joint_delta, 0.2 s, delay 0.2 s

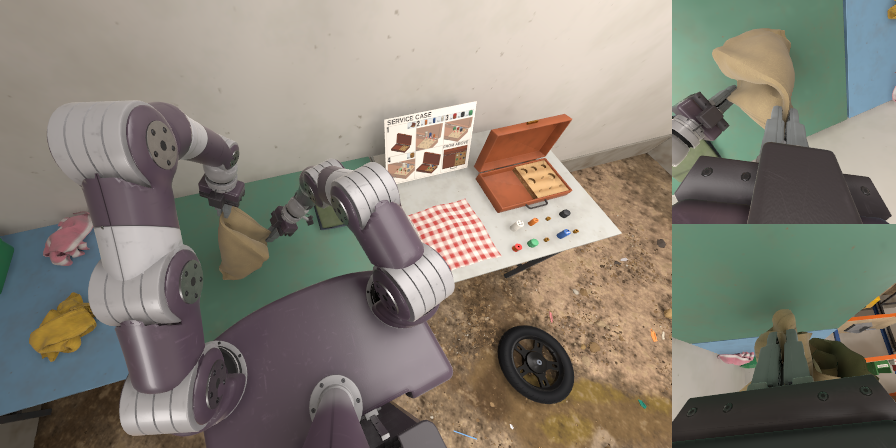R joints -9 67 51 39 76 47 -149, 463 35 157, -1 72 -70, -100 -3 -1, 9. L joints -20 47 -11 109 -26 42 -172, 464 110 391, 4 30 -95, 55 79 27, 7. Torso joints 948. Base. Camera 3 -26 1024, 42 -18 -89, -40 -92 0

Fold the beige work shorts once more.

R509456497539428469529498 L519461511550534428543499 B500500500
